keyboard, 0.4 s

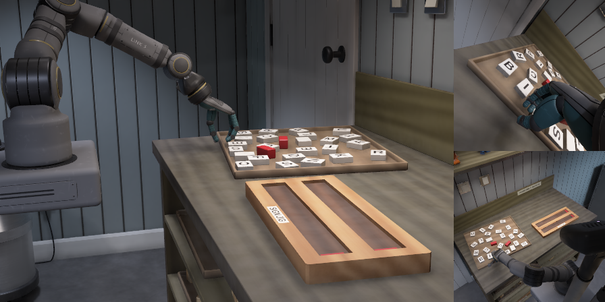R -21 340 1609, 0 100 0, 99 0 10, 17, tips 13 24 105, 18 55 105, 3 54 105. Base. Camera 369, -1 23 97, 100 3 0

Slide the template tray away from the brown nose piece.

> d1 f5 x13 thumb 0 7 0 index 0 -7 0 middle 0 -7 0
